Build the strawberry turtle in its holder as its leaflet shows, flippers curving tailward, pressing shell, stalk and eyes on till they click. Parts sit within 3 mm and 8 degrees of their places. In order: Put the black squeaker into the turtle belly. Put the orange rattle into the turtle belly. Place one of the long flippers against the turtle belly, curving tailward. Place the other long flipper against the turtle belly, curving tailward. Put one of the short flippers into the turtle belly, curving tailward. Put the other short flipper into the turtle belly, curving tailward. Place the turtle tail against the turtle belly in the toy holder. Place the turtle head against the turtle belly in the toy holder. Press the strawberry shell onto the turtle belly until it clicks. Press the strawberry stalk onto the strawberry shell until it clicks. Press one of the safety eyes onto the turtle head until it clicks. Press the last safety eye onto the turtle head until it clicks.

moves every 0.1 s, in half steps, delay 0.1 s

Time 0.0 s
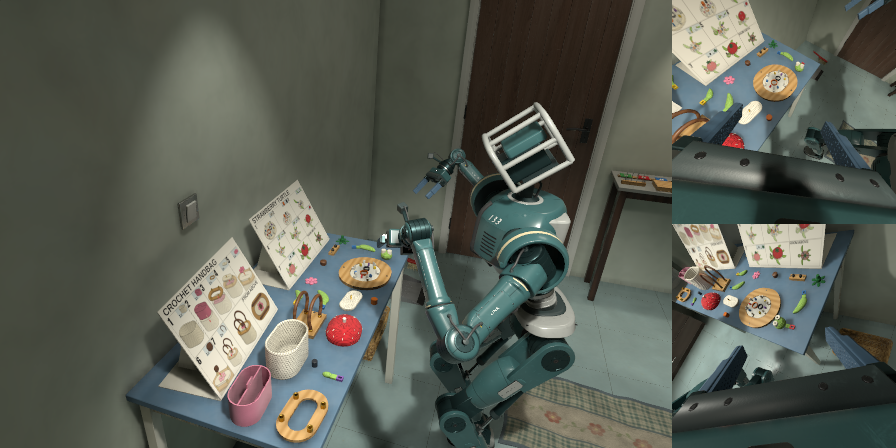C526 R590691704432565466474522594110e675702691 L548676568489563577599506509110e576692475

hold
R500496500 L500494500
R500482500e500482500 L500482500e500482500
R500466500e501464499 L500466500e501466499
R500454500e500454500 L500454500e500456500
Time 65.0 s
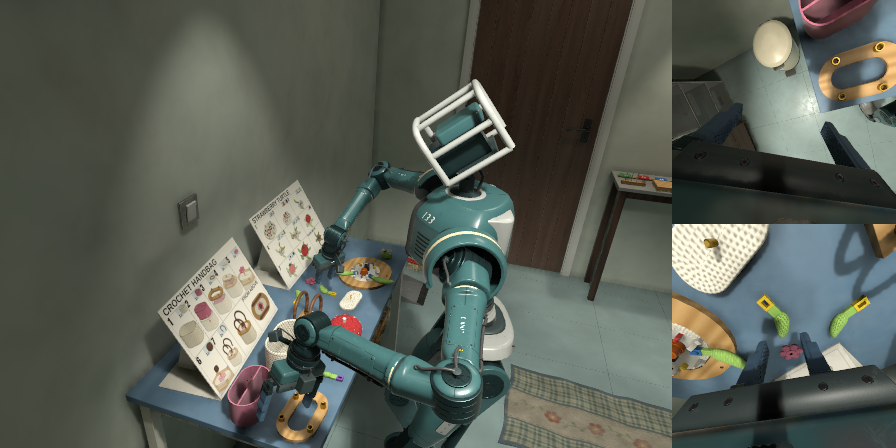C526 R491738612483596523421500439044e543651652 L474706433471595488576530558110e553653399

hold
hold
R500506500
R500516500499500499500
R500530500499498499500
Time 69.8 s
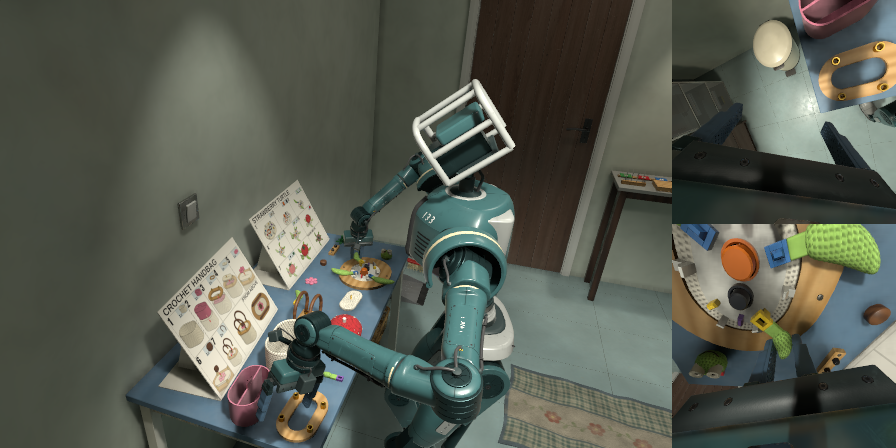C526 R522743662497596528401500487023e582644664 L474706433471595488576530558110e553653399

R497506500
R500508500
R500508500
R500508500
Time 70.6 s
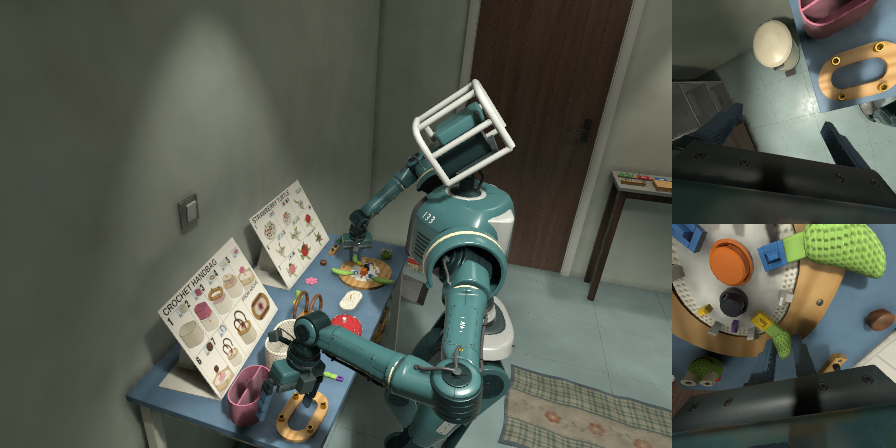C526 R521746662496596528401500487023e579645664 L474706433471595488576530558110e553653399

hold
hold
hold
R500500500500500500510
R500500500500500500509
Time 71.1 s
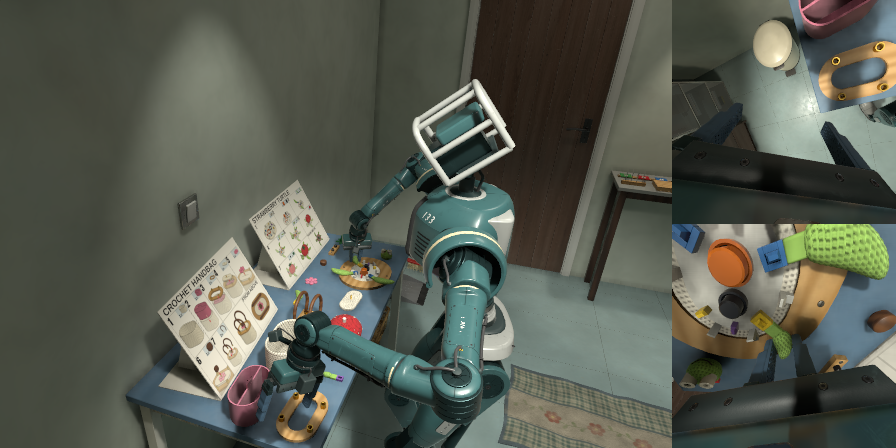C526 R521747662497596528401500487023e579646664 L474706433471595488576530558110e553653399

hold
hold
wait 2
R500494500
R500480500
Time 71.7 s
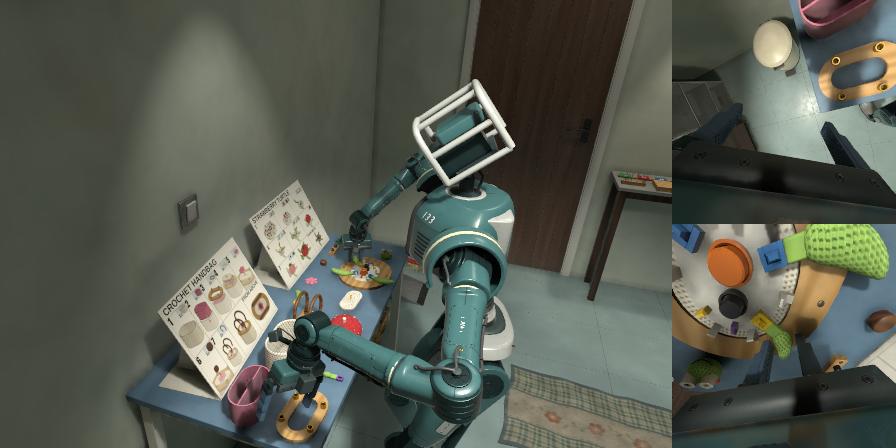C526 R521747662497596528401500487032e579646664 L474706433471595488576530558110e553653399

R494462495
R484446482497500503500
R463450461496498507500
R440466438495496512500
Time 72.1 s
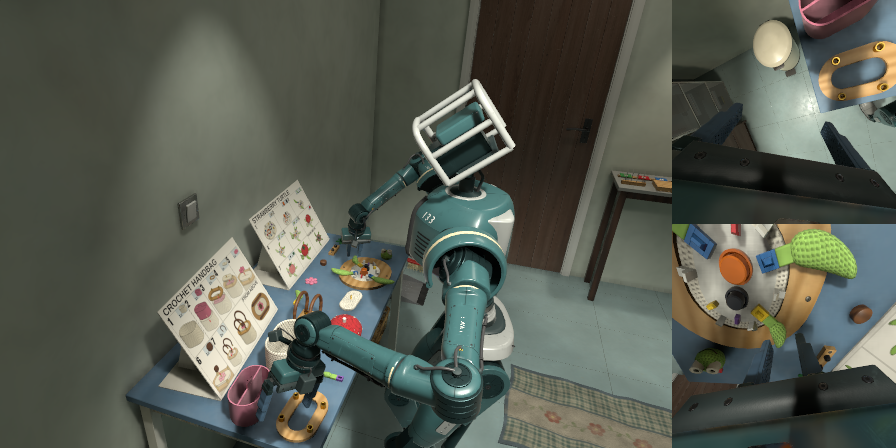C526 R519738660495596527401498487032e582644664 L474706433471595488576530558110e553653399

R426486421494496513500e440502497
R421498417492496515500e432506492
R420500416492496512500e423508487
R425504416490496508500
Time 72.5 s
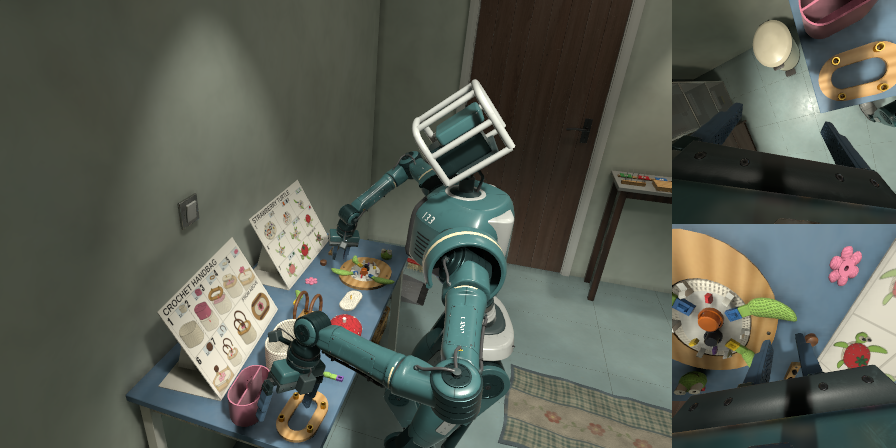C526 R503735643485596522402488484032e571644663 L474707433471595488576530558110e553653399

R424502417489498503500
R425502416487498496500
R428502416487498491500
R428502416487498488500
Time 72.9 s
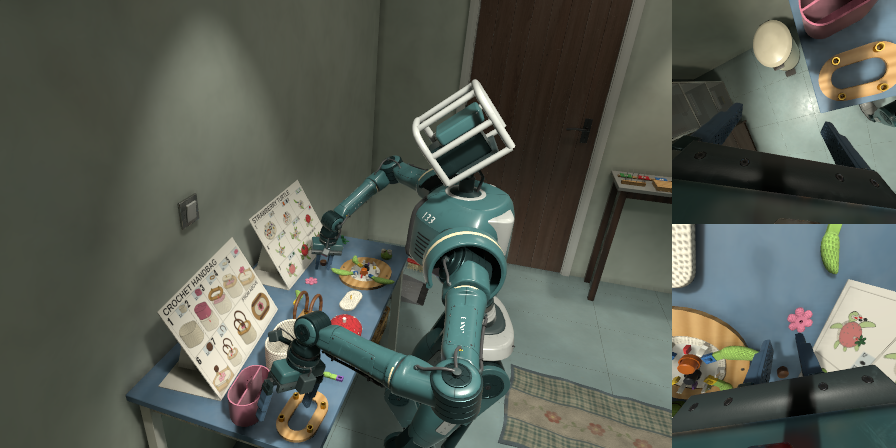C526 R487735625485598513402487484032e553647658 L474706433471595488576530558110e553653399

R434504421487498485500
R440504429487498485500
R449504440490498488500
R459506449491498489500
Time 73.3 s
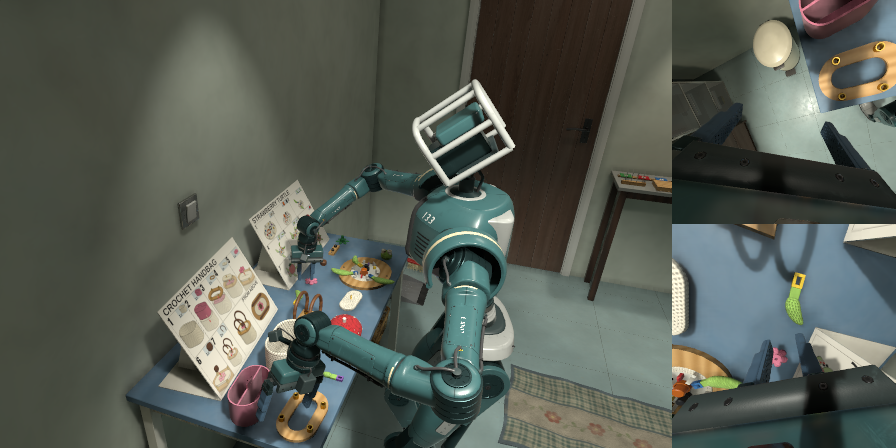C526 R474736609496600504401496483032e535651647 L474706433471595488576530558110e553653399

R473510464
R487514485497500497500
R494512497
hold
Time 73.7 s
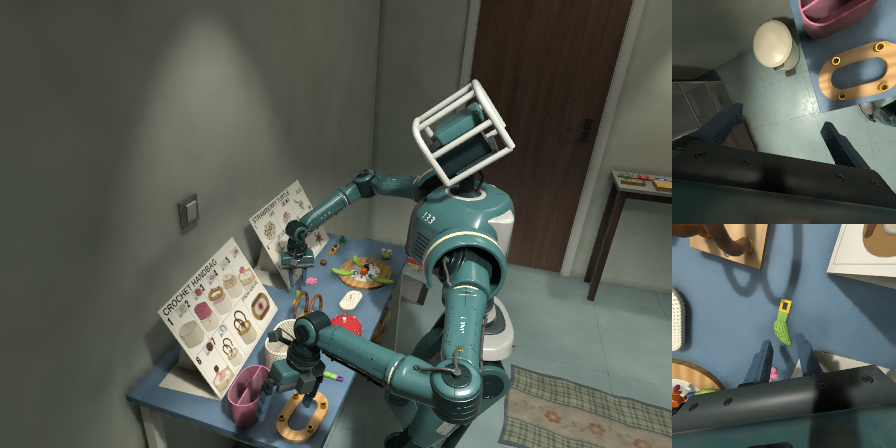C526 R469738603501600500402501483032e528654639 L474706433471595488576530558110e553653399

R500502500
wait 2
R503508500500500500512
R506516500
R506530500
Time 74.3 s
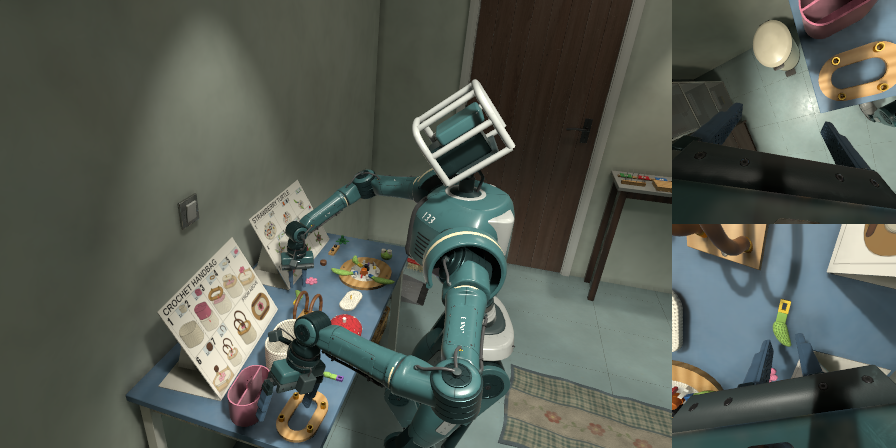C526 R469739602500600500402500483035e528654639 L474706433471595488576530558110e553653399

R506538500500498500500
R506540500
R501534501
R500522500
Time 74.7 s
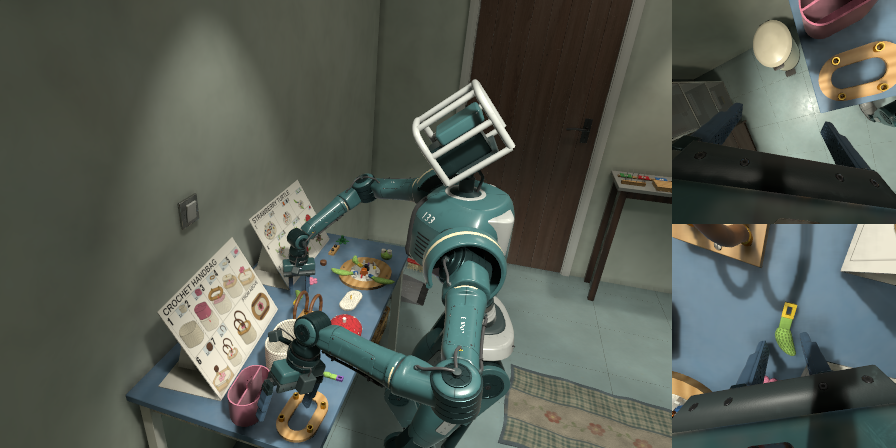C526 R470746602500600500402500482044e528658638 L474706433471595488576530558110e553653399

R500514500
R500506500
hold
hold
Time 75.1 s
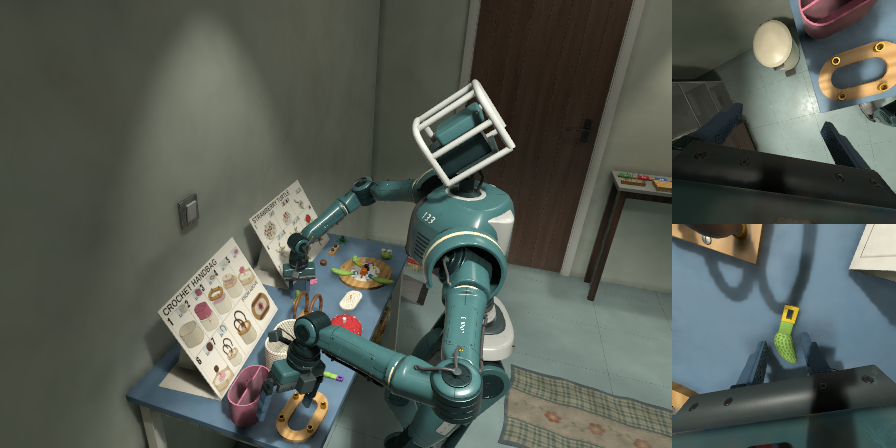C526 R470750602500600500402500482044e527660636 L474706433471595488576530558110e553653399

R500500500500500500460
R500500500500500500460
R500500500500500500460
R500500500500500500465
hold
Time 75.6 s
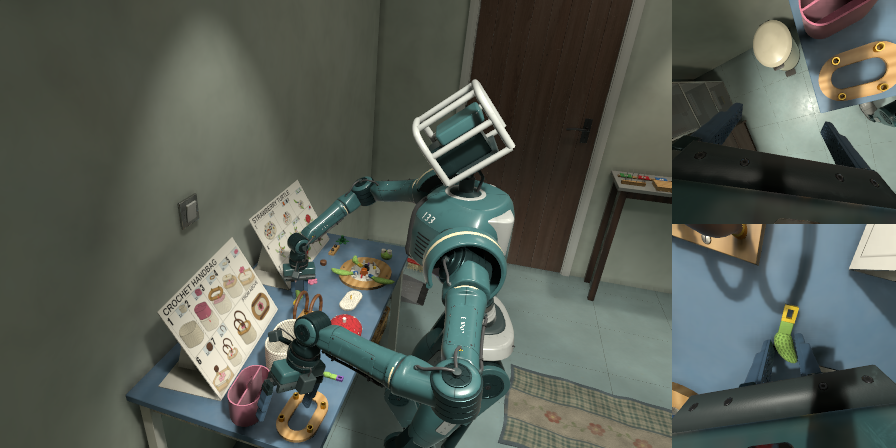C526 R470750602500600500402500482026e527660637 L474706433471595488576530558110e553653399

hold
hold
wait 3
R500494500e499490501
R500482500
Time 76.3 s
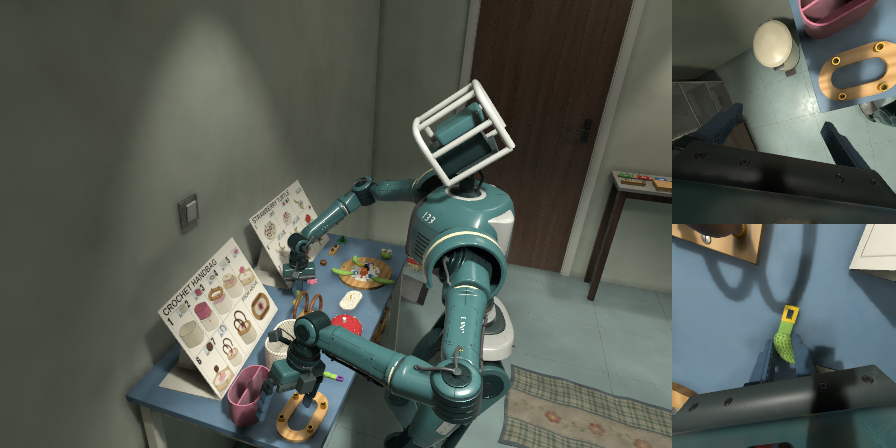C526 R470750602500600500402500482023e527660637 L474706433471595488576530558110e553653399

R504462501501502501500
R513442506500504503500
R532440521502512504500
R558458540503522508500
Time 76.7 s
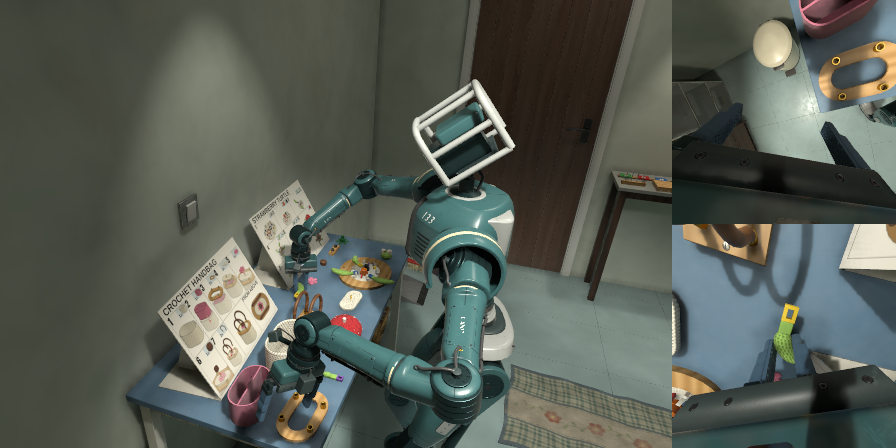C526 R472741604498600500401498484023e529655640 L474706433471595488576530558110e553653399

R577480552505530513500
R586492557505532513500
R587498555503532511500
R589500557502532513500
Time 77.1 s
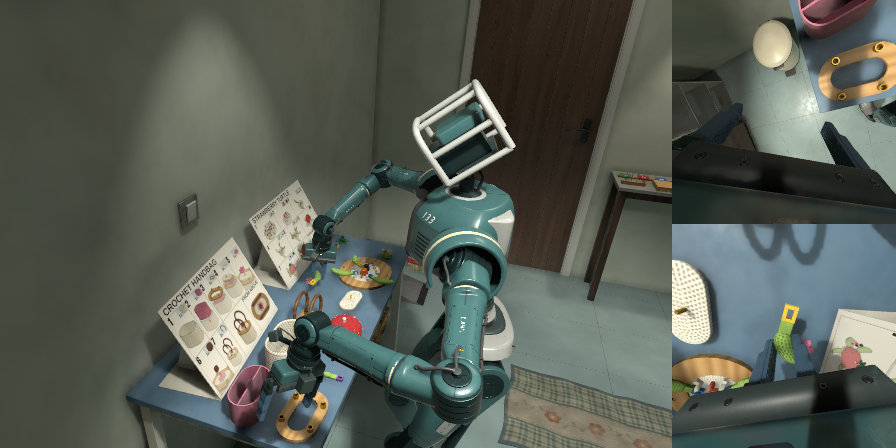C526 R489736615490599505401490506023e545650653 L474706433471595489576530558110e553653399

R587500555502532513500
R590500555500532508500
R590500555496530504500
R590502555494532500500
